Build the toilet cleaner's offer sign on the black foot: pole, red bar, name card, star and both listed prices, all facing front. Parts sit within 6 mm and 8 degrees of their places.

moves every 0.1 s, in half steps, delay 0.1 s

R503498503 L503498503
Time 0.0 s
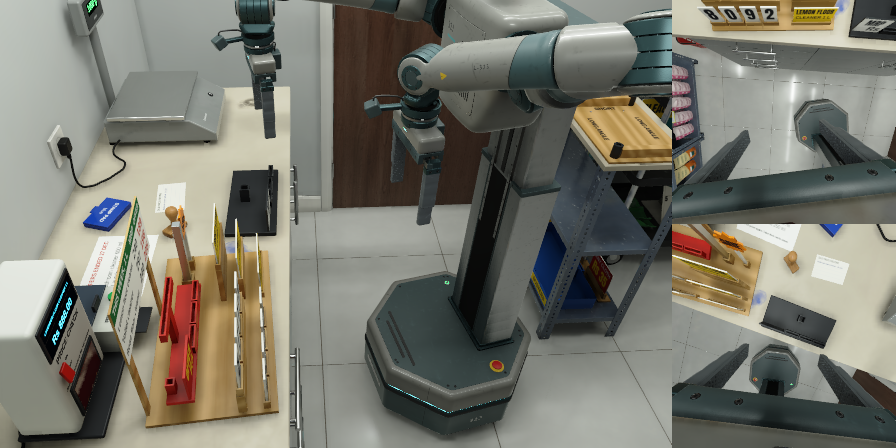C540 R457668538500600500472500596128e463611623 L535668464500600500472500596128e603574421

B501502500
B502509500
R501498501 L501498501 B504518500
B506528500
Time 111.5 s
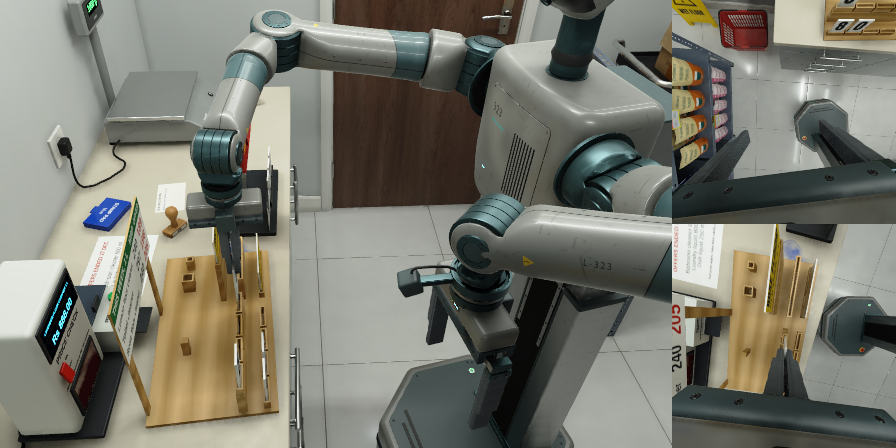C540 R450693443500600500599501515003e469612526 L541668363500600500472500596128e609574319

R508392575
R509400597501502499500
R511408616
R512416627503502500500e531456612
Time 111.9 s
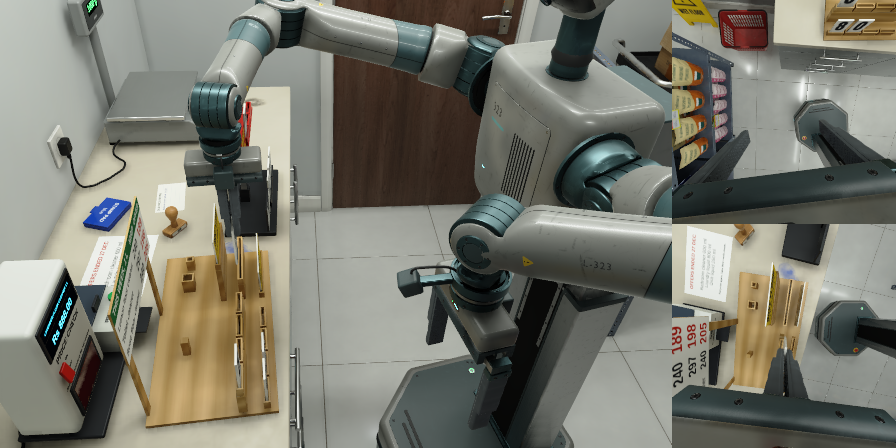C540 R451676452500600500599500514003e471603535 L541668363500600500472500596128e609574319

R512422635503504500500e535460613
R513426637
R512426638503504500500
R512426638
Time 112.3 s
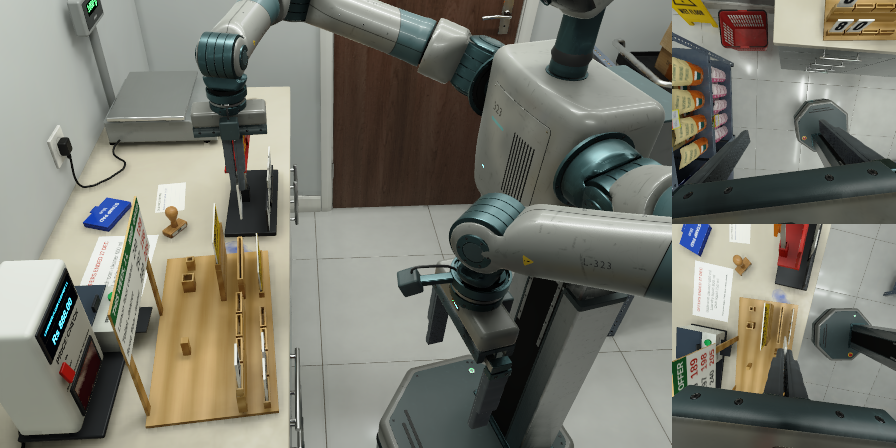C540 R452664472500600501599500513003e476597554 L541668363500600500472500596128e609574319

R512426638
R512426638503502500500
R513424637503504500500e558484596
R513426637e559488592
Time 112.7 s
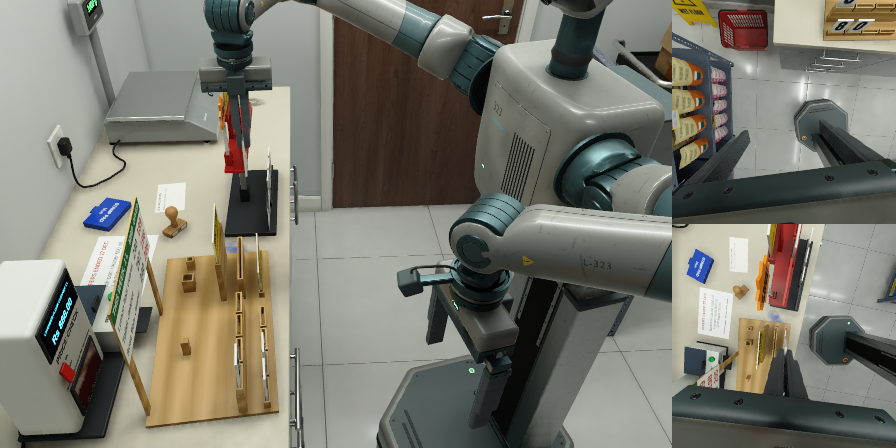C540 R453652493499600501599501511003e483594571 L541668363500600500472500596128e609574319

R513426637503504500500e562488586
R513426637
R511426637503504500500
R506428638e567482569
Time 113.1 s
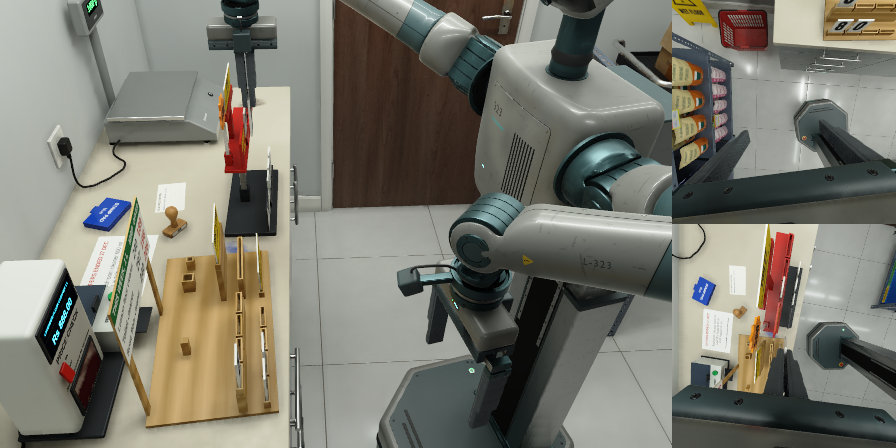C540 R454641514499600502600501510003e493592586 L541668363500600500472500596128e609574319

R501434639503504500500e571470562
R488442641e569464552
R474458639503504500500e556476543
R458496627e537500534
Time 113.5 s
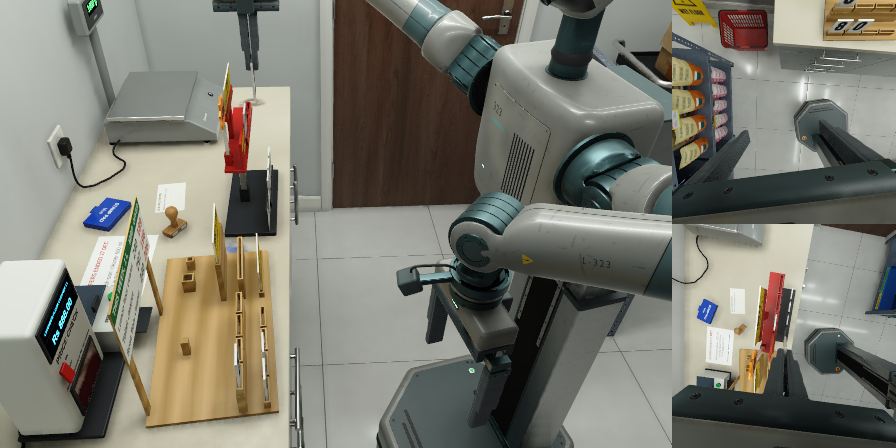C540 R453631535500600503600500508003e504589597 L541668363500600500472500596128e609574319

R447538611504502501500
R453586587
R465614563
R481626539
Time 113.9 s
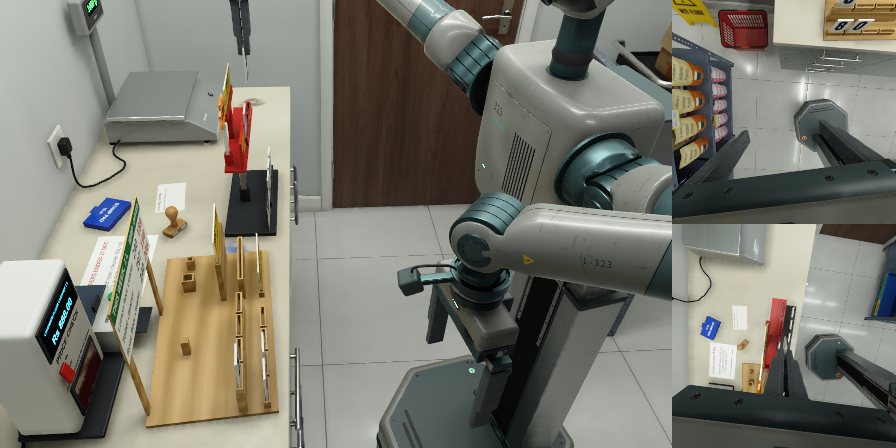C540 R446634553500600504600500507003e508591603 L541668363500600500472500596128e609574319

R490620523e504550522
R498598511
R500574506
R503550503
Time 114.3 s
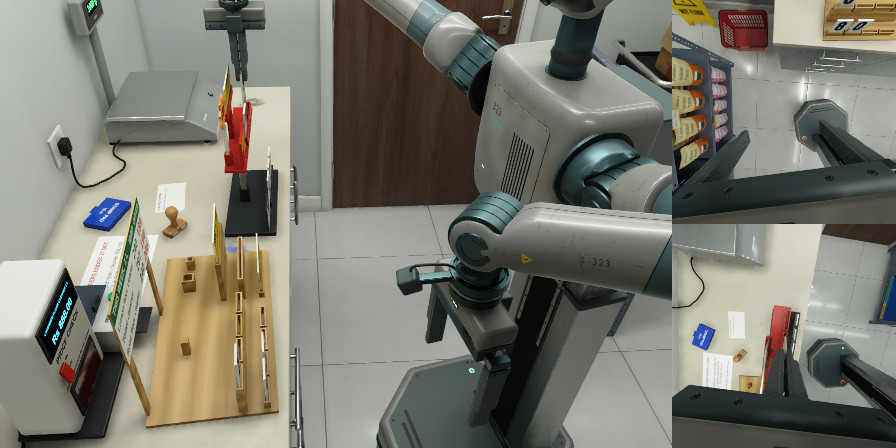C540 R443652558500600505600500507003e509600607 L541668363500600500472500596128e609574319

R503532500
R503518500
hold
hold
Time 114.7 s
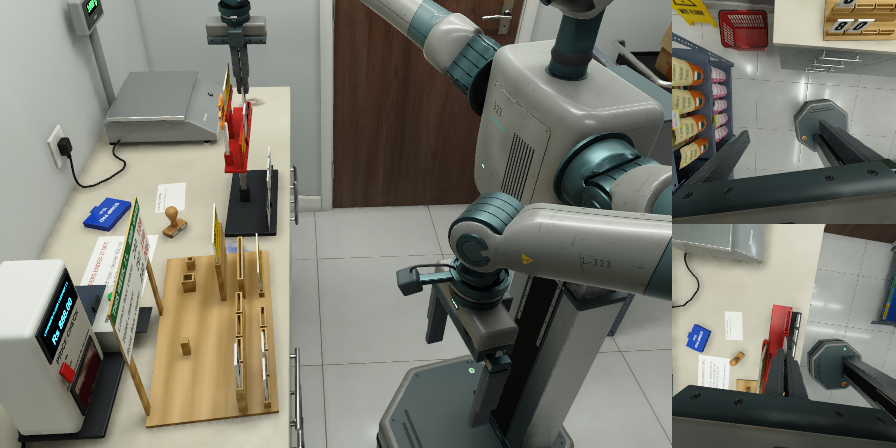C540 R443659558499600505600500507003e509602608 L541668363500600500472500596128e609574319

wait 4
R503496497
hold
hold
R504498498
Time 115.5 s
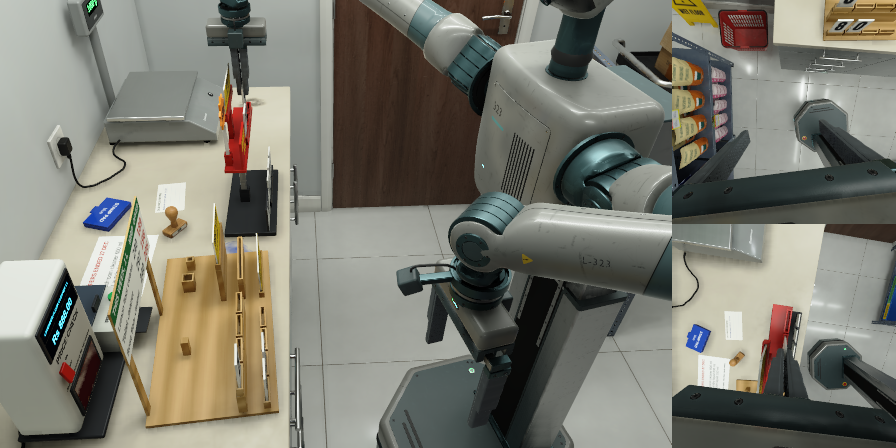C540 R443660558499600505600500507003e509603608 L541668363500600500472500596128e609574319

hold
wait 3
R503502500
R503506503499500499500
R503508503
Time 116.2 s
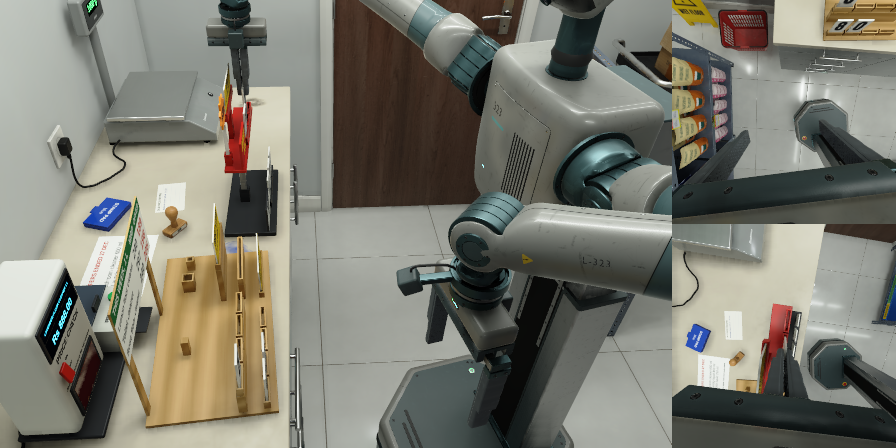C540 R443660558499600505600500507003e509603608 L541668363500600500472500596128e609574319

R503510503
R503510500
R503512500
R503514500
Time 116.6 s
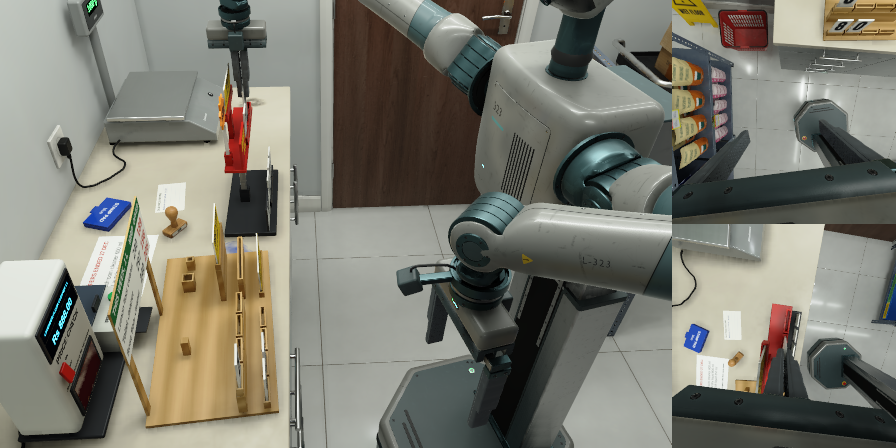C540 R443662558500600504600500507003e509603608 L541668363500600500472500596128e609574319

R503514500
R503514500
R503514500
R503514500
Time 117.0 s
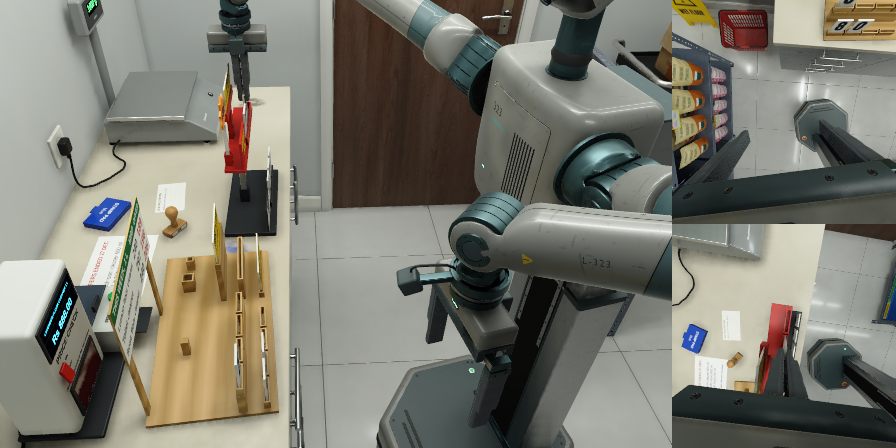C540 R443664558500600504600500507003e509604609 L541668363500600500472500596128e609574319

R503514500
R503514500
R503512500
hold
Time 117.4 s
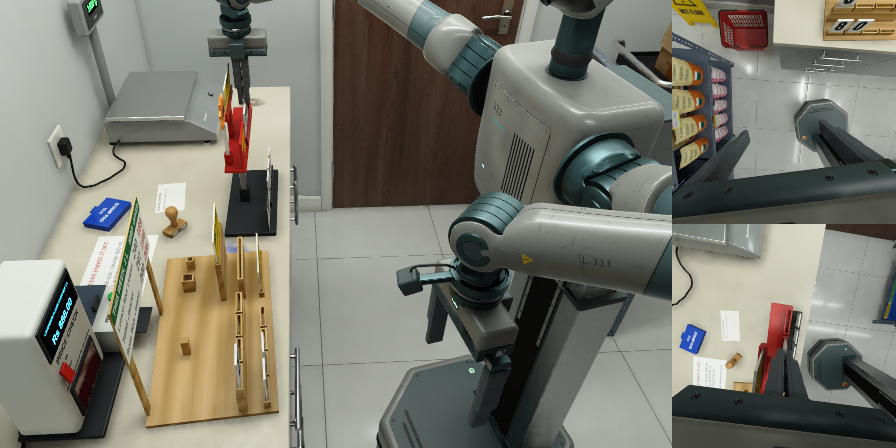C540 R443666558500600504600500507003e509605609 L541668363500600500472500596128e609574319

hold
hold
hold
hold
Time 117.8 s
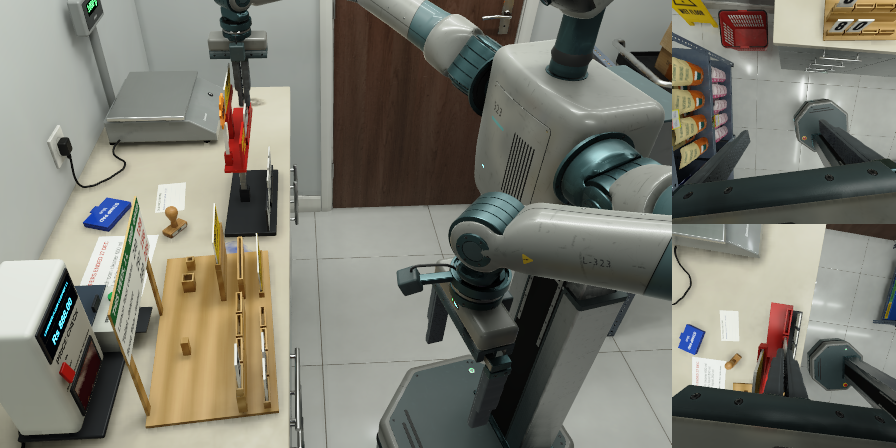C540 R443668558500600504600500507003e509606609 L541668363500600500472500596128e609574319

R503500500
hold
hold
R501500501500500500517
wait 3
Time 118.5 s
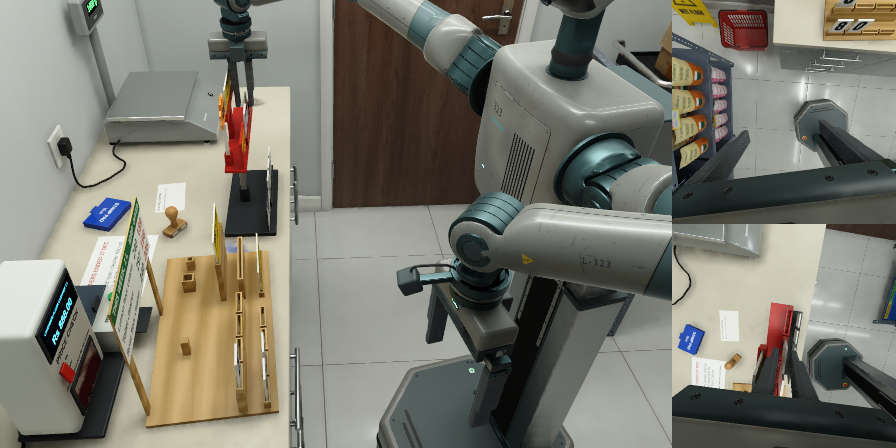C540 R443668559500600504600500507020e509606609 L541668363500600500472500596128e609574319

R503488500
R504466498
R507440493e500470492
R513418482
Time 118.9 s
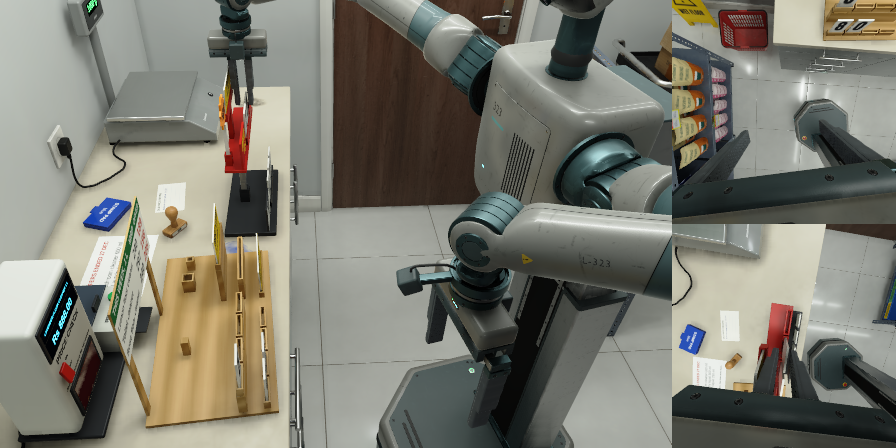C540 R443666559500600504600500507020e509606609 L541668363500600500472500596128e609574319

R529416462
R551436433
R565468405500498500500
R568494384
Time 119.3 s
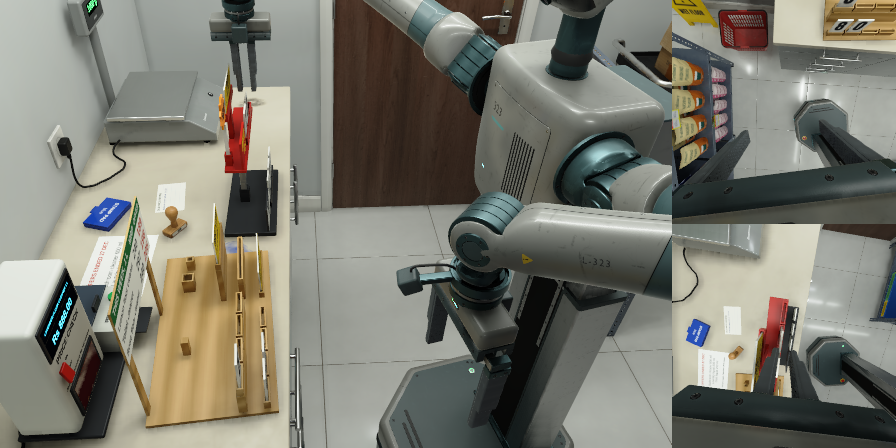C540 R447655552500600504600500507020e509600607 L541668363500600500472500596128e609574319

R561516371499498499500e463474458
R548530365e451472444
R535538361497498500500e440470429
R525544360497498500500e434474421
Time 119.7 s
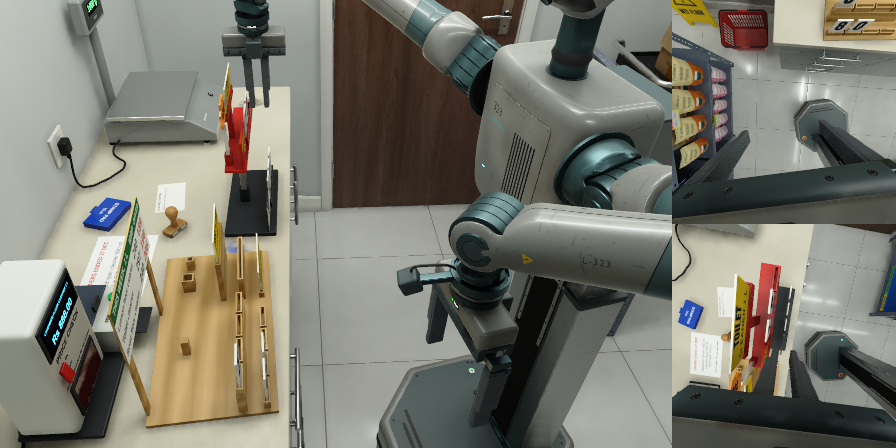C540 R456657533500600504600500508020e505596602 L541668363500600500472500596128e609574319

R519548358e429478411
R516548358496498499500e428484404
R513550358e427488396
R512548359497498500500
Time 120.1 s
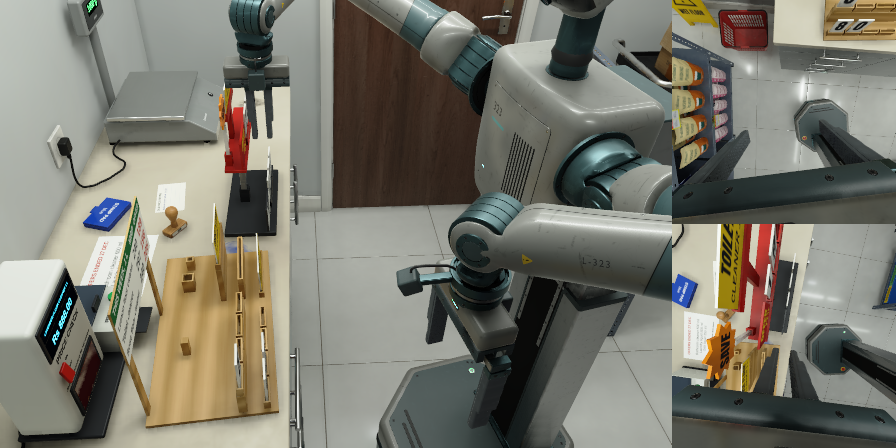C540 R459664511500600503600500509020e495592589 L541668363500600500472500596128e609574319

R512550359497498500500
R512550359
R512550359497498500500e439506377
R512550359497496500500e445508371
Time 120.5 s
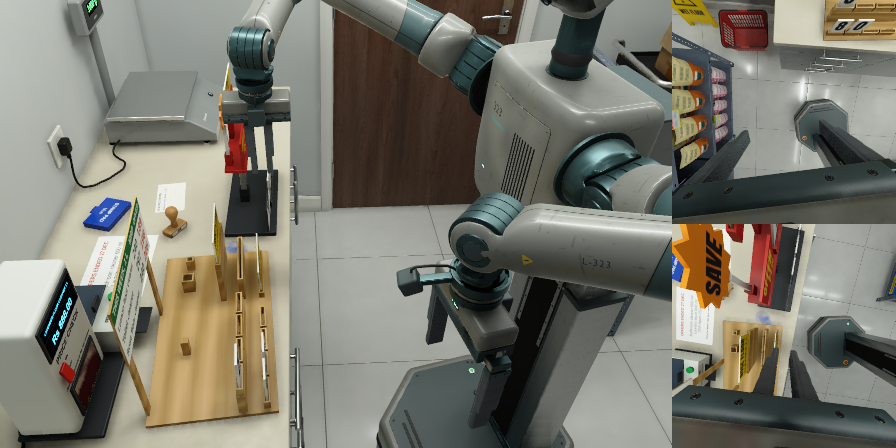C540 R461672490500600503600500509020e484591571 L541668363500600500472500596128e609574319

R512550359e450512368
R511548361e456518368
R511548361496498502500e463522366
R512548362
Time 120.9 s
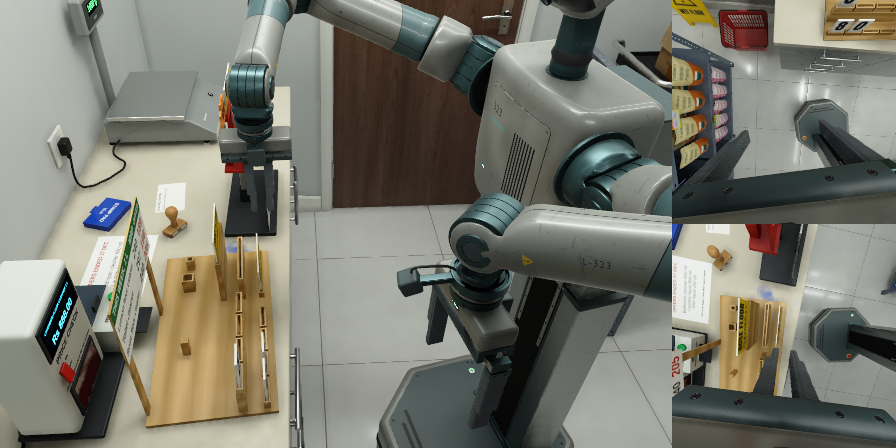C540 R463680468500600503599499511020e477592551 L541668363500600500472500596128e609574319

R513550361
R513550361497498500500
R511548361
R511548361497498500500
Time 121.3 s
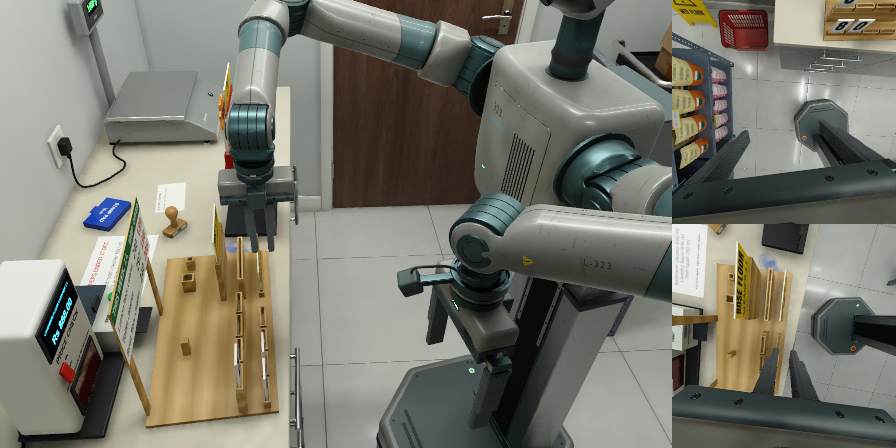C540 R465688446500600502599500512020e473597530 L541668363500600500472500596128e609574319

R511548361e502542361
R512550362496498502500
R512550362
R511550364497496503500
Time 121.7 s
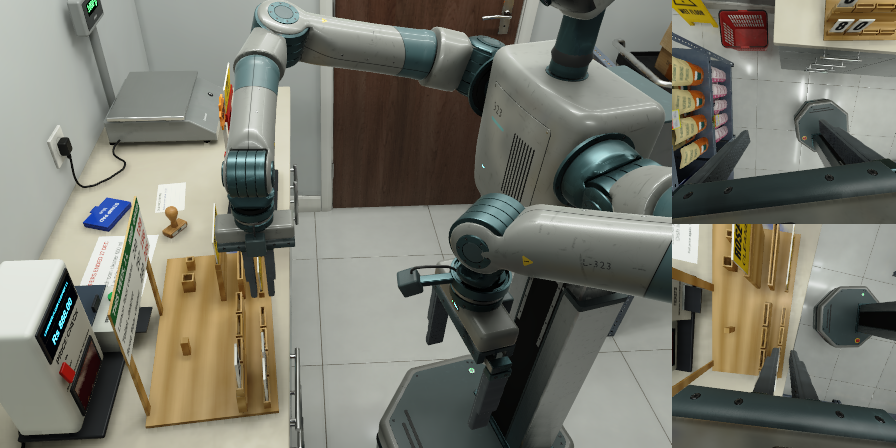C540 R466695424501600501599499513020e472603508 L541668363500600500472500596128e609574319

R510548371
R509550384
R507548409
R504548442
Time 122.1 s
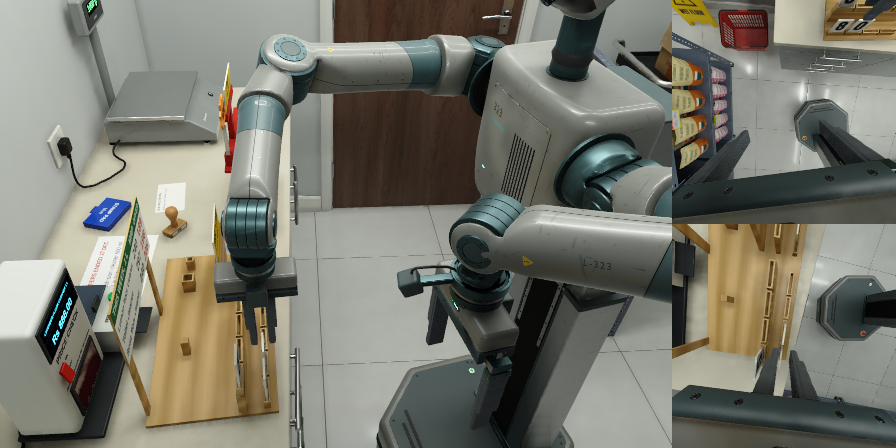C540 R468703404500600501599500514020e477612488 L541668363500600500472500596128e609574319

R503542470
R501532490497500500500
R501522499
R501510501
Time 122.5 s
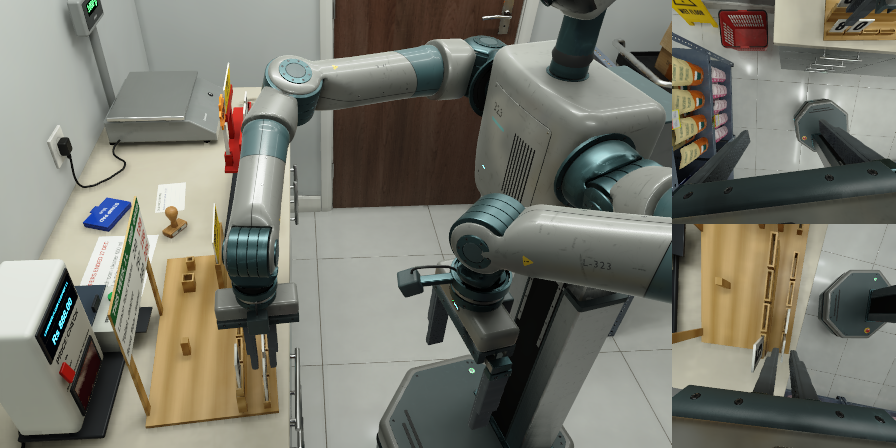C540 R468710398500600500599500514020e479618480 L541668363500600500472500596128e609573319

hold
hold
hold
hold
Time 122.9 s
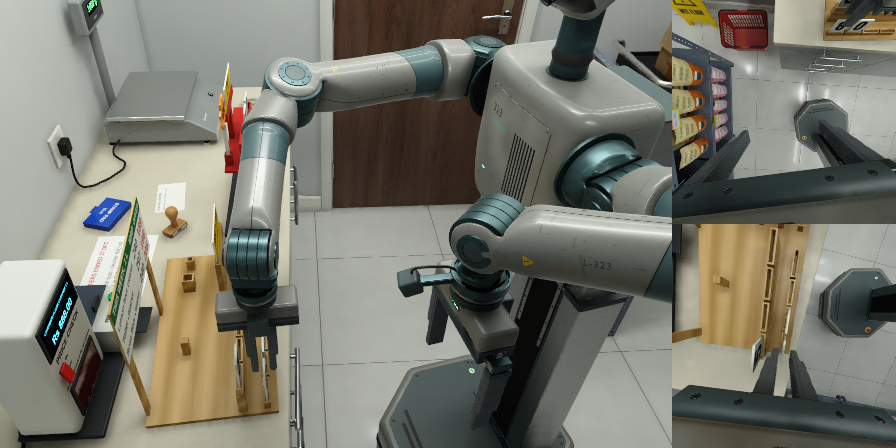C540 R468711398500600500599500514020e479619480 L541668363500600500472500596128e609574319

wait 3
R500498506
R502496507
hold
hold
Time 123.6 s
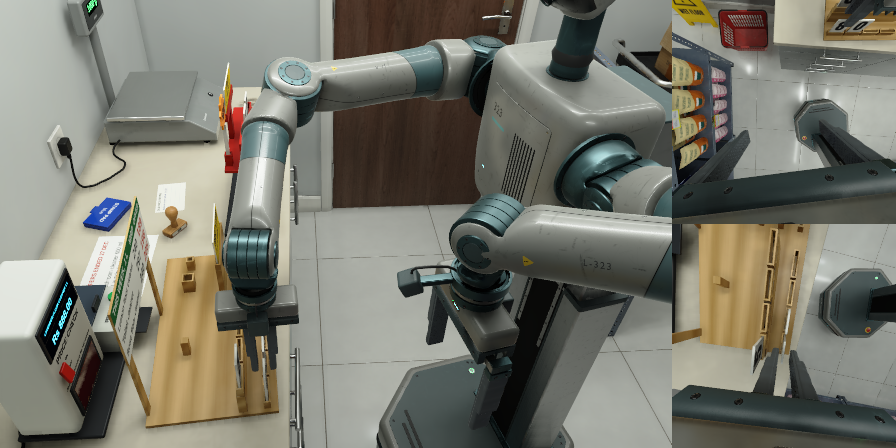C540 R468711399500600500599500514020e479619480 L541668363500600500472500596128e609574319

hold
hold
R501514501
R500528500500498500500
R500540500
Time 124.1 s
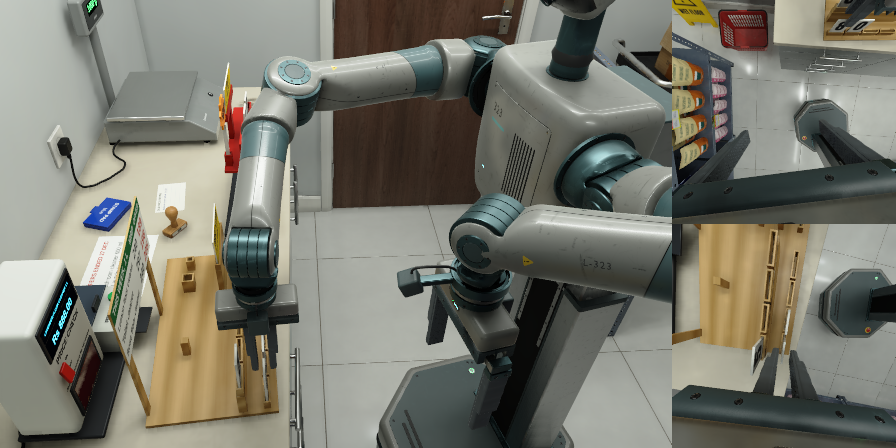C540 R468711399500600500599500514020e479619481 L541668363500600500472500596128e609574319

R501540501
R500532503
R502522504
R502512504
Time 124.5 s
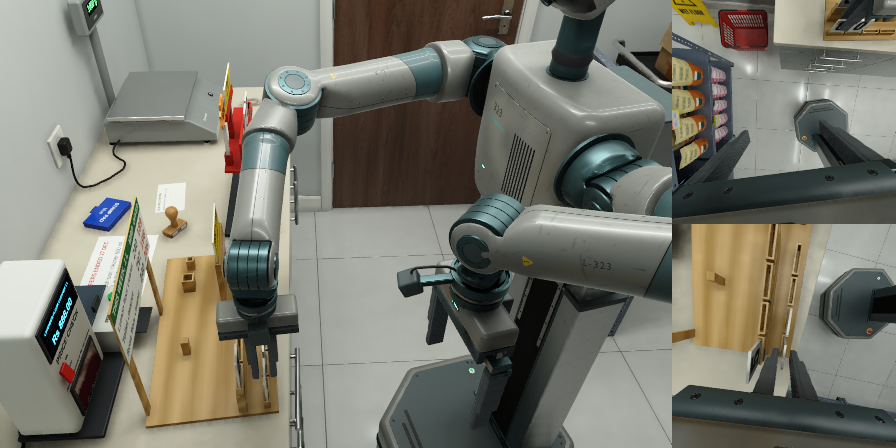C540 R468717398500600500599500515020e479623479 L541668363500600500472500596128e609574319

hold
hold
hold
hold
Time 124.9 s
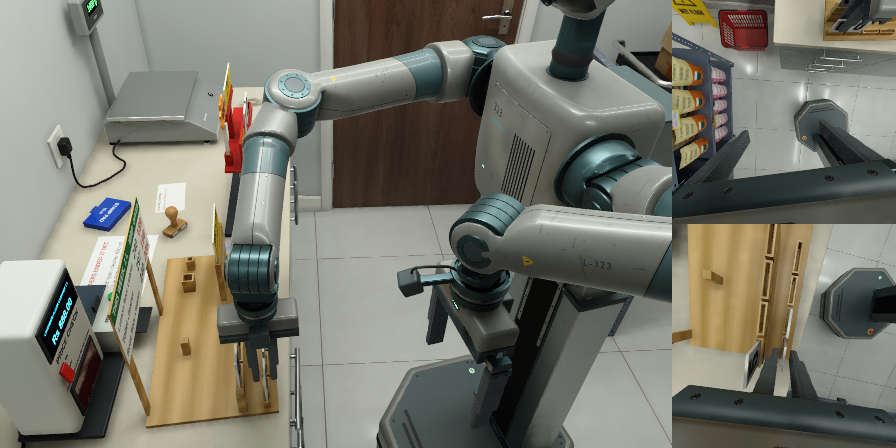C540 R468719399500600500599500515020e479624479 L541668363500600500472500596128e609574319

R501498501500500500480
hold
hold
hold
R503486503
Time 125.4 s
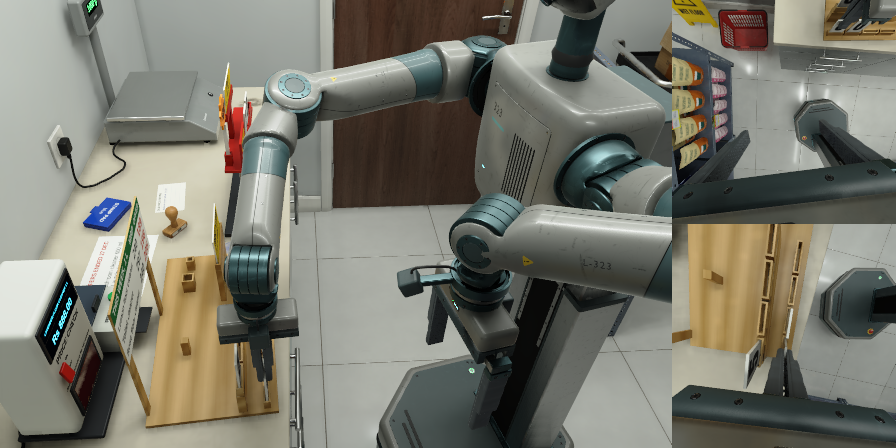C540 R468719398500600500599500515003e479624479 L541668363500600500472500596128e609574319

R503464503
R502436504
R503414506
R505398510e502434510
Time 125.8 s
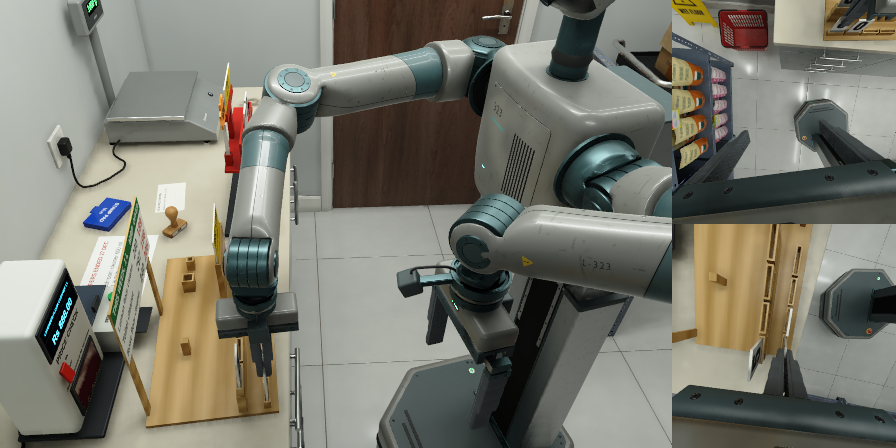C540 R468714399500600500599500515003e479622480 L541668363500600500472500596128e609574319

R508388512e503428511
R512384525
R520386540
R530402568
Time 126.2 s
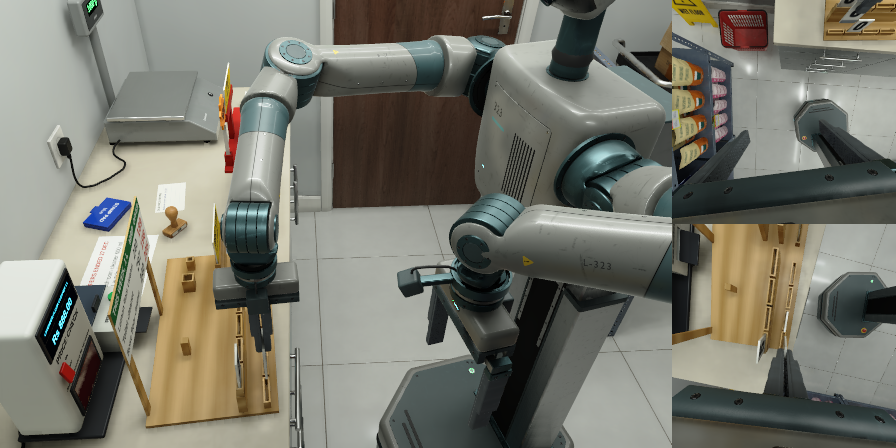C540 R469697400500600500599500515003e479611483 L541668363500600500472500596128e609574319

R538426597503502500500
R535448622
R525456636
R508458643501502499500
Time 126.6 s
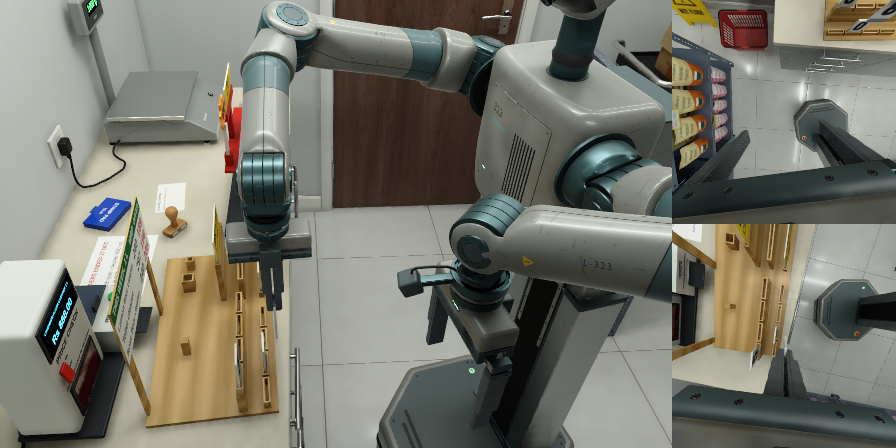C540 R474686414499600500599501514003e477599495 L541668363500600500472500596128e609574319

R494454646501502499500
R484450645e496464635
R478448643503502500500
R477446641
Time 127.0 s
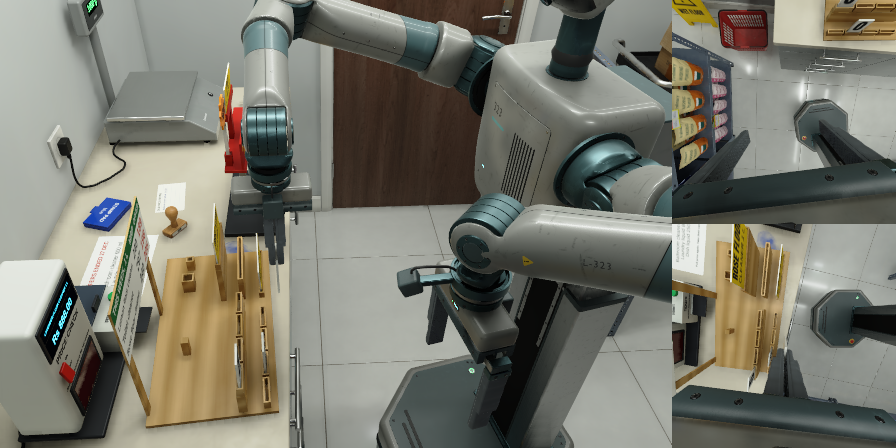C540 R472679436499600500599501513003e474593517 L541668363500600500472500596128e609574319

R477446641503504500500
R475446643
R474446641e527482630
R474446641e533486627
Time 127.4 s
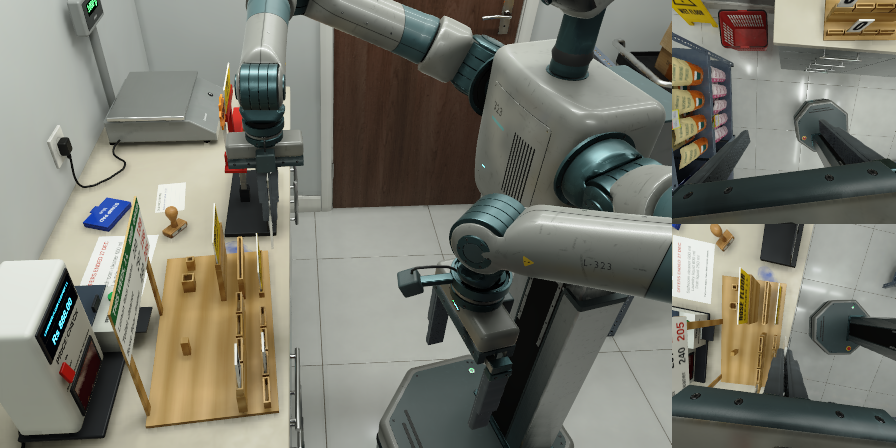C540 R468670457499600501599501512003e476589538 L541668363500600500472500596128e609574319

R474446641503502500500e538488624
R474446641e542494620
R475446640e545498617
R475446640503502500500e549500612
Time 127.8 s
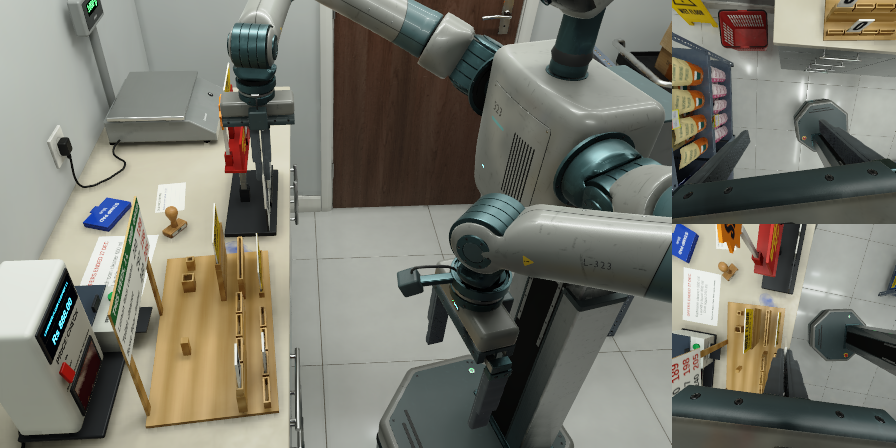C540 R463662478499600501599501511003e481587558 L541668363500600500472500596128e609574319

R475446640e552502607
R474446641
R474446641503502500500
R475444640
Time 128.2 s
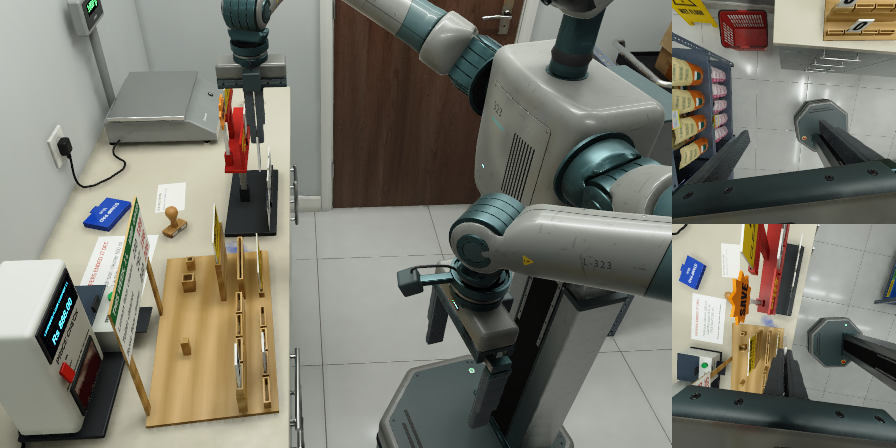C540 R458654500499600502599501510003e489587576 L541668363500600500472500596128e609574319

R475446640503504500500
R475446640e554510574
R475446640
R475446640501502501500
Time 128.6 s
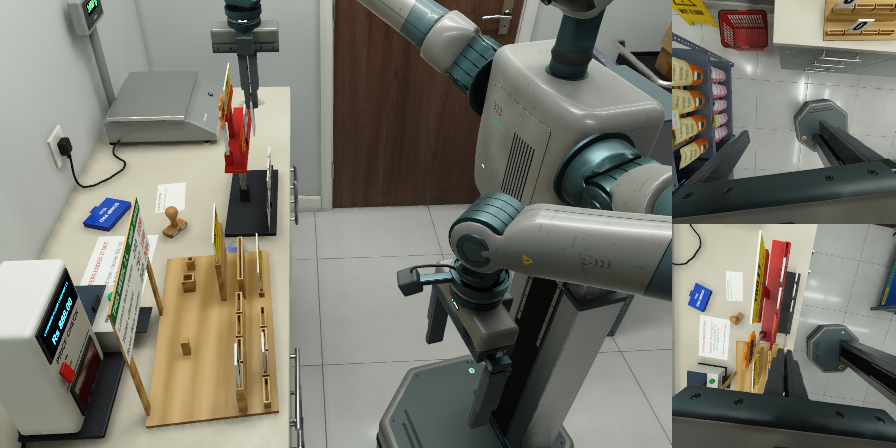C540 R453646521499600502600500509003e497589590 L541668363500600500472500596128e609574319

R477444638
R474446639501502501500
R475450640504502501500e539512541
R474466641e536514538
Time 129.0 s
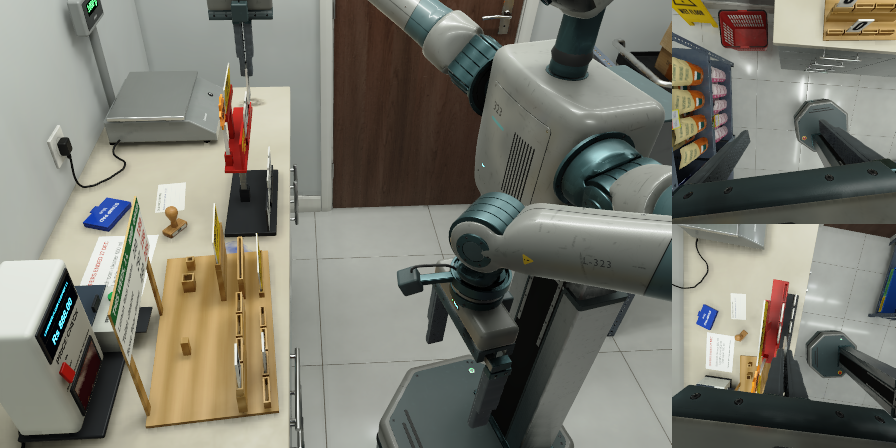C540 R449638542499600502600501508003e505592600 L541668363500600500472500596128e609574319

R474488641504502501500e533524538
R476522630e530534538
R481562613
R487592586503502500500
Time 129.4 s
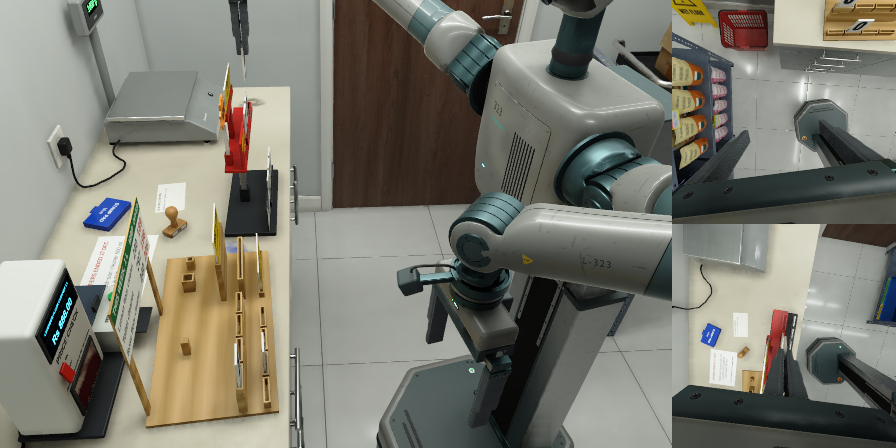C540 R444637563499600503600501507003e510595606 L541668363500600500472500596128e609574319

R491606557
R496598531
R499580516
R502558504
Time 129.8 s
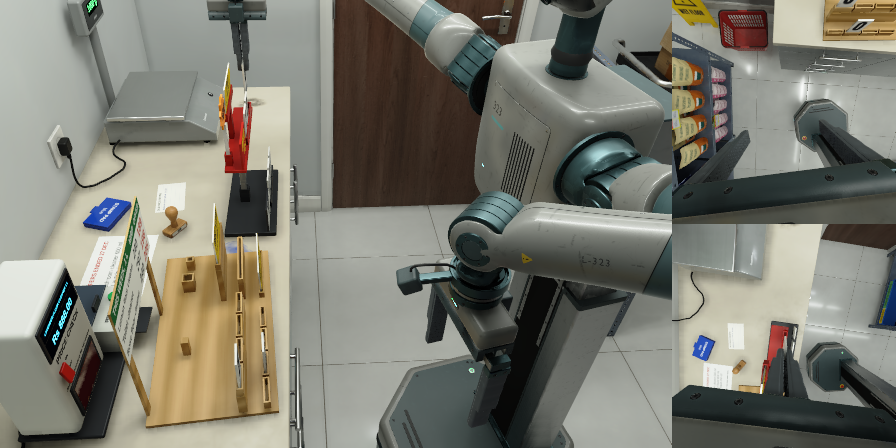C540 R442652572499600504600500506003e513604612 L541668363500600500472500596128e609574319

R503538500
R503522500
hold
hold
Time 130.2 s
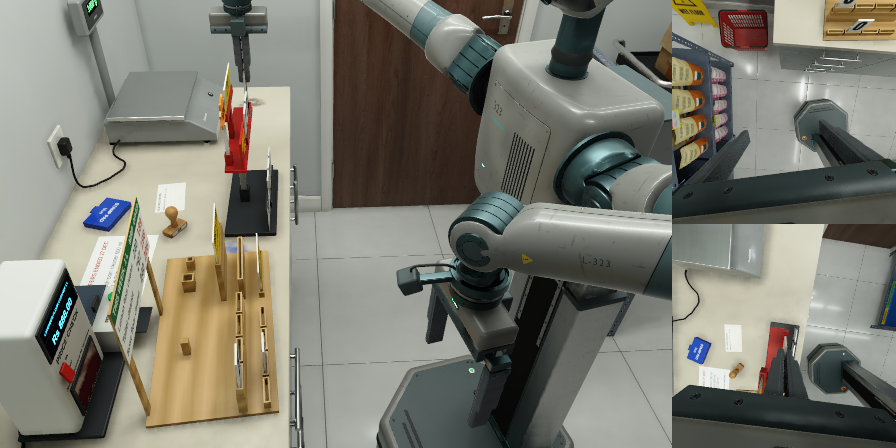C540 R442659573499600505600501506003e514607613 L541668363500600500472500596128e609574319

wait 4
R504498498
R504498496
hold
hold
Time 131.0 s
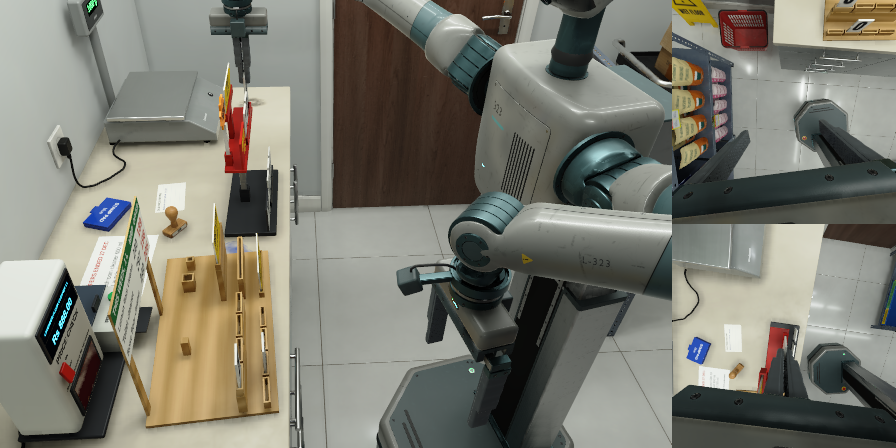C540 R442659573499600504600501506003e514607613 L541668363500600500472500596128e609574319

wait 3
R504500501
R504504501499500499500
R504508501
R504510501
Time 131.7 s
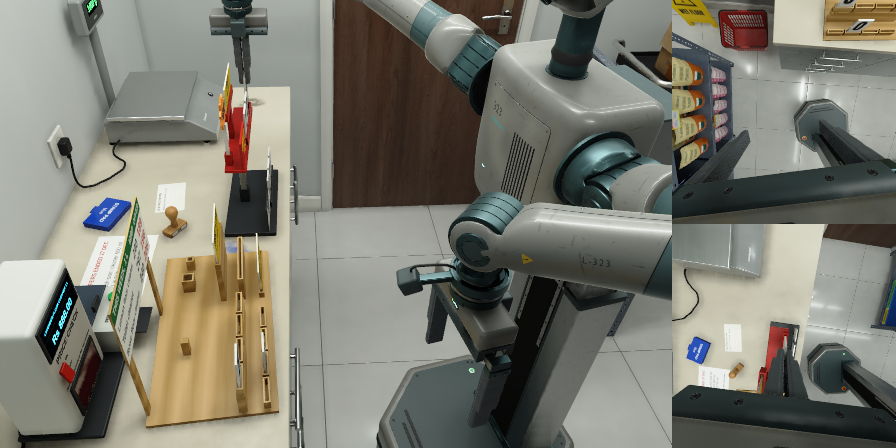C540 R442659572499600504600501506003e514607613 L541668363500600500472500596128e609574319

R503512500
R503512500
R503512500
R503512500
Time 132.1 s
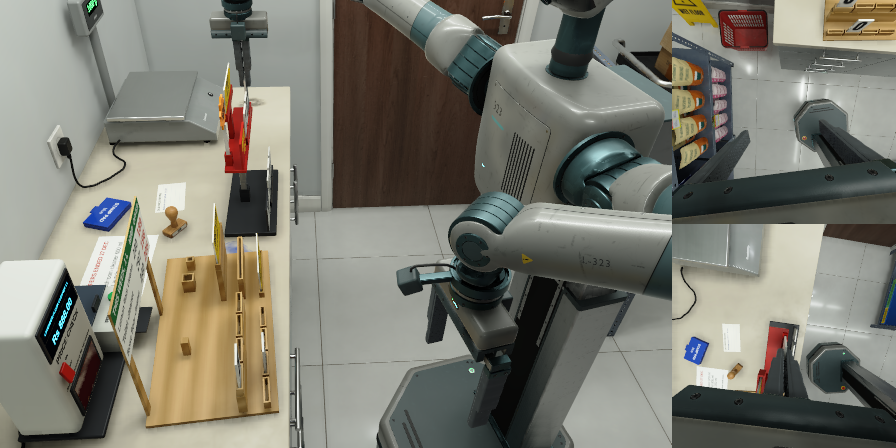C540 R442662573500600504600500506003e514608613 L541668363500600500472500596128e609574319

R503514500
R503514500
R503514500
R503514500
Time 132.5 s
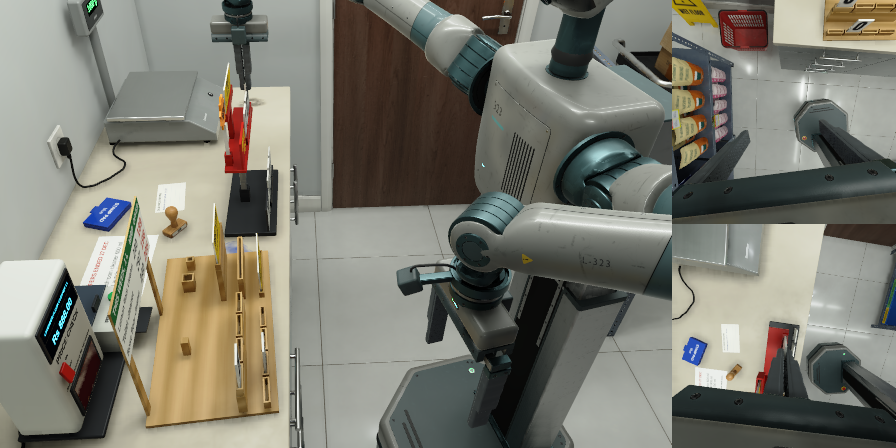C540 R442664573500600504600500506003e514609614 L541668363500600500472500596128e609574319

R503514500e499498499
R503512500
hold
hold
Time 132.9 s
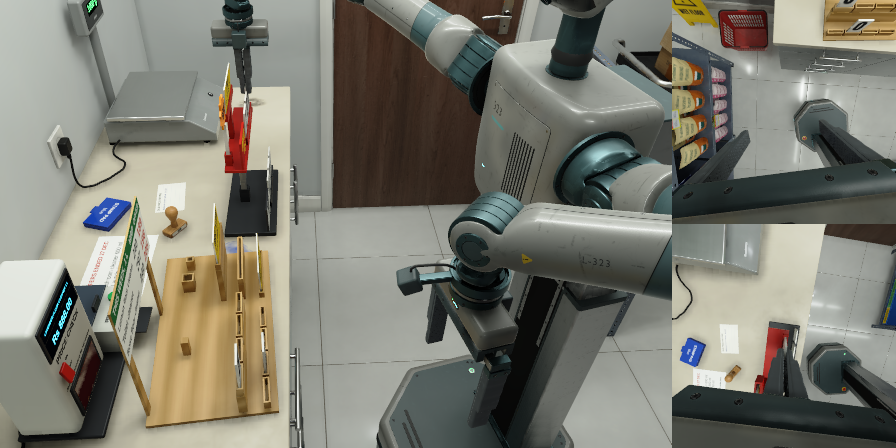C540 R442666573500600504600500506003e515609614 L541668363500600500472500596128e609574319

hold
hold
R503498503499498501500
R502500504497498500500
R500502508494498500500
